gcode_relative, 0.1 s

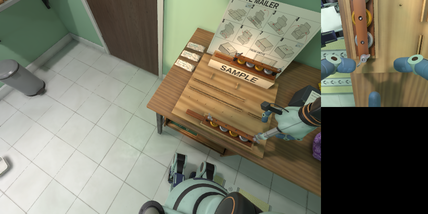R 265 -114 141, 0 0 -100, 72 -69 0, 57, tips 0 -36 138, 32 18 140, -32 18 139. Base. Camera 36 228 615, 39 12 -91, 29 -96 0

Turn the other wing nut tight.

G91 G1 X15.1 Y-2.9 Z9.9 A0.0 B0.0 C0.0 S58.9
